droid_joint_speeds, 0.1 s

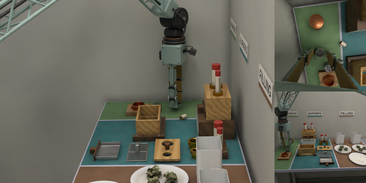R joints 39 63 68 0 50 -114, 795 -620 43, 0 0 -100, -97 26 0, 63. Torso joints 162. Camera -986 -636 706, 94 9 -33, 8 -100 -5

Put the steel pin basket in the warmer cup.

[0.00, 0.00, 0.00, 0.00, 0.00, 0.00, 0.78, 0.000]
